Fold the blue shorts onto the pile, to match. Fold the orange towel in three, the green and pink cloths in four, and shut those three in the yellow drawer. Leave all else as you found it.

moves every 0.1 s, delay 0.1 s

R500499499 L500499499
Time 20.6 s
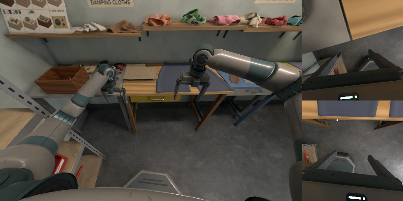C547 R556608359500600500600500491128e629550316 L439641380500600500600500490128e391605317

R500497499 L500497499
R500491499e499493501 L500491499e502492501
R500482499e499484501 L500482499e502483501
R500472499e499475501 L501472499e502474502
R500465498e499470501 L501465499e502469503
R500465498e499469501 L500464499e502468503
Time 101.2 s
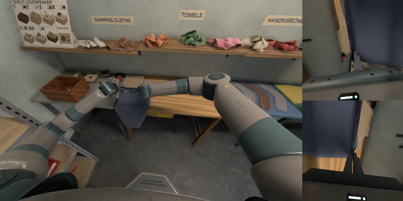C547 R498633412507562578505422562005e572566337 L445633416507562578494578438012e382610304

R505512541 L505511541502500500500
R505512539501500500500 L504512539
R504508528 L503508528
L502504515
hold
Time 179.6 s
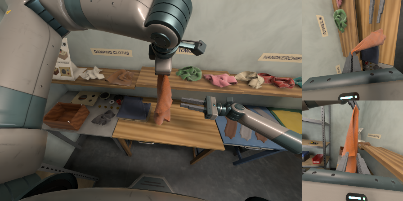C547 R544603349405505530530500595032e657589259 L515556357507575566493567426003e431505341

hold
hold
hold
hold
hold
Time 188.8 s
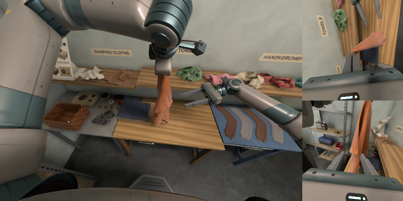C547 R546601349405530490489501599065e651582281 L515556357507575566493567426003e431505341

hold
hold
hold
hold
hold
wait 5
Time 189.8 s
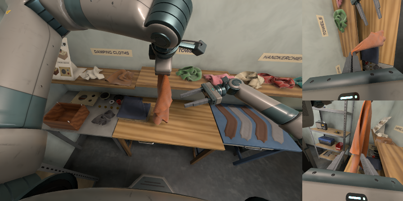C547 R546601349405530490489501599065e651582281 L515556357507575566493567426003e431505341

hold
hold
hold
hold
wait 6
R500501496 L499499500500506500500
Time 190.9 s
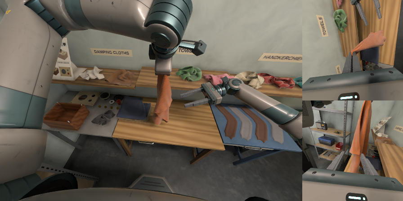C547 R546601349405530490489501599065e651582281 L515556357507575566493567426003e431505341

R502504494 L499499501500511500500
R503507493e502499497 L498500501500516500500
R503508493 L498500501501518499500
R503508492 L498501501501519499500
R503509492501500500497 L499502502501519499500
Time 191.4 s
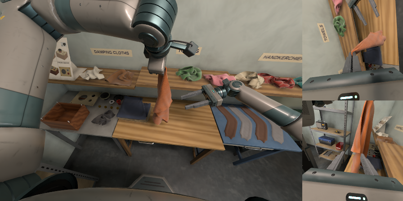C547 R548604347405530490489501599065e652582279 L515556358518574564481567428003e424507341

R503509493 L499502502500518500500
R503510493 L500503502500518500500
R503510494 L499503501500519500500
R502511494 L499504501500519500500
R502511494 L498504501500519500500
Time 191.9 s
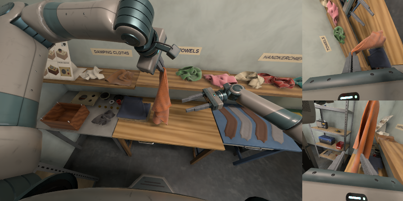C547 R549608345405530490490500599062e653583276 L515557359533575558463567435003e412514340

R501512494 L499505501500519500500
R501512495 L499505501501518499500
R501512496 L499506501501518499500
R501512496 L499506501500518499500
R501513496500499500497 L499507501500519500500
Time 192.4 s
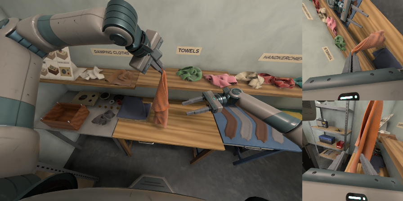C547 R550613344405530490490500599062e653585274 L515560360547574548449567446003e402522339

R500513497 L499507501500519500500
R500513498 L499509501500518500500
R499514498 L499512501500513499500
R499516498 L499517500
R499518499e496506502 L499525500e495517500
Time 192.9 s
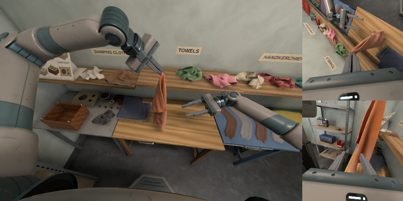C547 R551619343405530489489500599059e652587274 L515564361556574536438567459003e395530337

R499520499 L499532500
R499521499 L499538501
R499521499 L499541500
R499520499 L499540500
R499517499 L499537500
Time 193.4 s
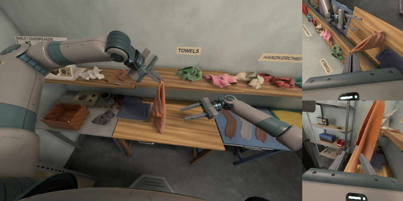C547 R551628343405530489489500599059e650591274 L515579361557574535438567460003e393541338

R499513499 L499529499
R500510499 L499522499501500501500
hold
R499502498
L499501498
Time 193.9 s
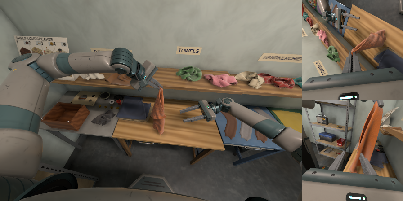C547 R551632343405530489489500599059e649593274 L516588362557574536437567460003e393546338

hold
R499499499
hold
hold
L499499499
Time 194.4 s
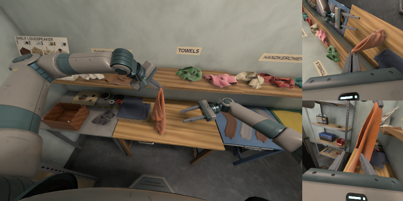C547 R551632343405530489489500599059e649593274 L515588362556574536437567460003e393546338

hold
hold
hold
hold
hold
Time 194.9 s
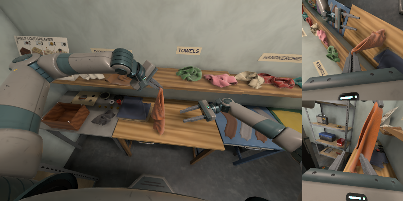C547 R551632343405530489489500599059e649593274 L515588362556574536437567460003e393546338

hold
hold
hold
hold
hold
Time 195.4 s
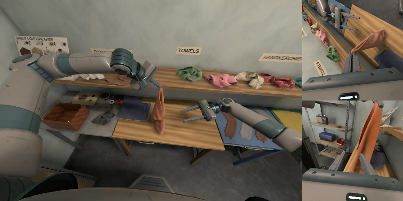C547 R551632343405530489489500599059e649593274 L515588362556574536437567460003e393546338

hold
hold
hold
hold
hold
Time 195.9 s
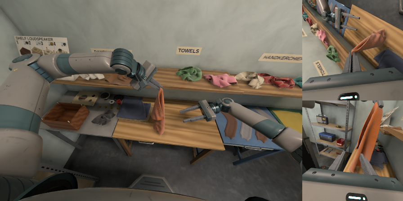C547 R551632343405530489489500599059e649593274 L515588362556574536437567460003e393546338

hold
hold
hold
hold
hold
hold
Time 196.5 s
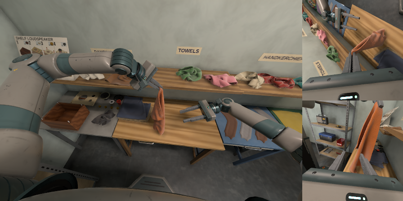C547 R551632343405530489489500599059e649593274 L515588362556574536437567460003e393546338

hold
hold
hold
hold
hold
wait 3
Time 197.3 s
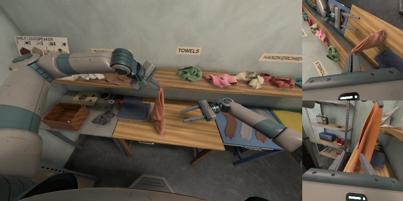C547 R551632343405530489489500599059e649593274 L515588362556574536437567460003e393546338

hold
hold
hold
hold
hold
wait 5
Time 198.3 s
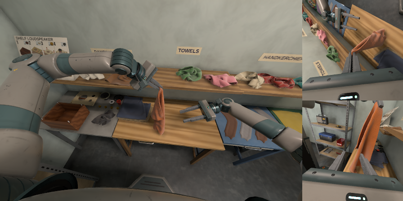C547 R551632343405530489489500599059e649593274 L515588362556574536437567460003e393546338

hold
hold
hold
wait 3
R506504494499502500500 L508504494
R512510489498504501497 L516509489
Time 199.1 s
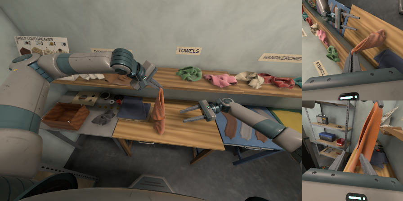C547 R551632343405530489489500599059e649593274 L515588362556574536437567460003e393546338

R518515485498505501500 L524514484
R521516484498505502496e509500479 L527515483
R521516484498505502500 L527514483
R520516485497505502500 L525514484
R517515486497506502500 L523513485
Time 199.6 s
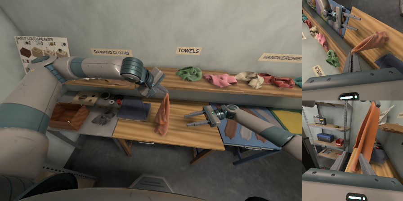C547 R559639337404527495496503600053e653593265 L526594356556575536437567460003e404551343

R516514487497506502496 L521512485
R514512487497505502500 L519511486
R513511488498505502500 L517510487
R511509490498505502500 L515508490
R509508492498505502496 L512507491
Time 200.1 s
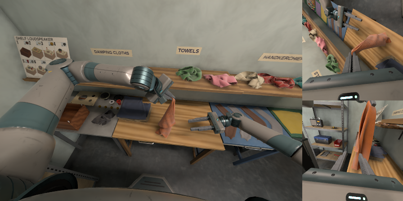C547 R564643333403525501503507600049e655594259 L533599351556574536437567460003e412554346

R506506494497505502500 L508505493
R504503495497505502500 L505503495
R502502496498504501500 L502501497
hold
hold
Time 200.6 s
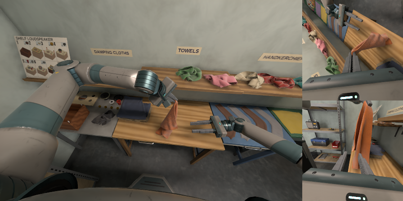C547 R567646331403523506509510599045e656594254 L537601350556574536437567460003e416556347

hold
hold
hold
hold
hold
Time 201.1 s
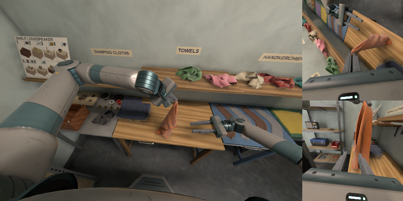C547 R567646331403523507509510599045e656594253 L537601350556574536437567460003e417556347

hold
hold
hold
hold
hold
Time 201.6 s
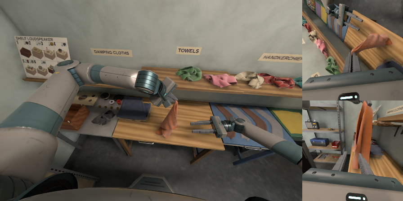C547 R567646331403523507509510599045e656594253 L537601350556574536437567460003e417556347

hold
hold
hold
hold
hold
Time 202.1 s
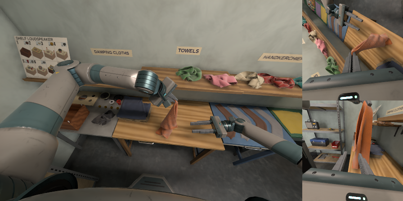C547 R567646331403523507509510599045e656594253 L537601350556574536437567460003e417556347

hold
hold
L498499499
hold
hold
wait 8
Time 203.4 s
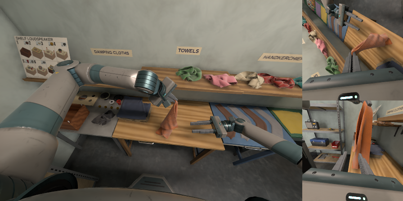C547 R567646331403523507509510599045e656594253 L536601350556574536437567460003e416556347

hold
hold
hold
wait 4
R487500503499498496496
R476501506497496492492
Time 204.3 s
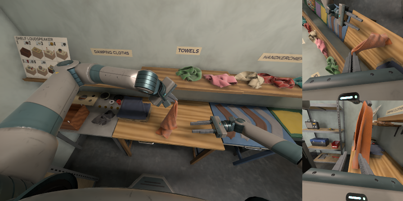C547 R567646331403523507509510599045e656594253 L536601350556574536437567460003e416556347

R467502509496494489500
R466503509495494487497 L498499499
R468503508495494486500
R470504505496494487500
R472505503497496490500
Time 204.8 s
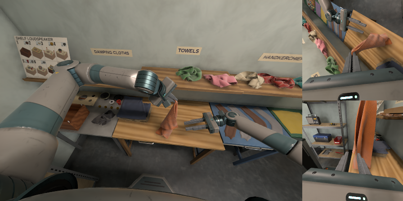C547 R555647334407537498504515599034e653593265 L536601350556574536437567460003e417556347

R474507501
R475508499
R476509498
R478509497
R480509497
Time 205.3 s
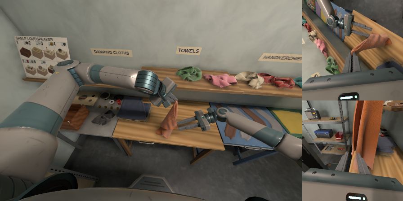C547 R547650335410543494502517598034e650595270 L537601349556574536437567460003e417556347

R484507497e493505508
R488505498
hold
R496501499
hold
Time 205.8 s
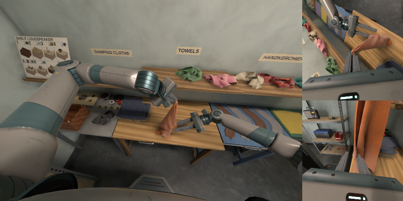C547 R541653334410543494502517598034e648598272 L537601349556574536437567460003e417556347

hold
R499499498500500500491
hold
R499499499
hold
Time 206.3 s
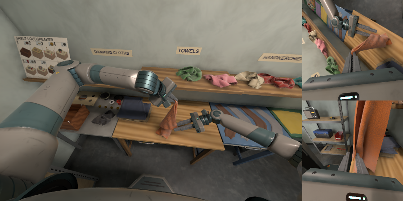C547 R540653334410543494502517598025e648598272 L537601349556574536437567460003e417556347

R499499499500500500491
hold
hold
R499499499
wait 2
R499499499500500500484
hold
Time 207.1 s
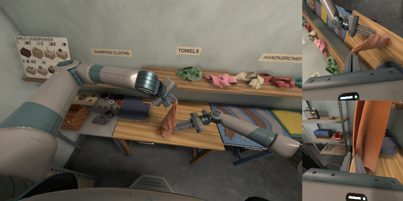C547 R541653334410543494502517598016e648598272 L537601350556574536437567460003e417556347

hold
hold
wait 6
R504491504504503496500 L492494501500497500500
R509483508507507492500 L485489504500494500500
R513476512511510489500 L478485506500491500500
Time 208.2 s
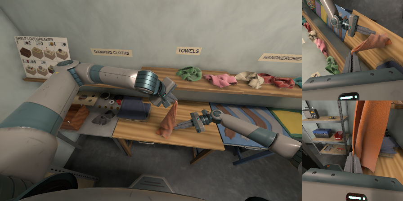C547 R541653335410544496504516599003e648597271 L536600350556574536438567459003e416556346

R513473512512511488500 L475485507500490500500
R511471513512511488500 L474485507500490500500
R510470514512511489500 L474486508500489500500
R508469514512512489500 L474486508500489500500
R507469513513512489500 L474487508500489500500
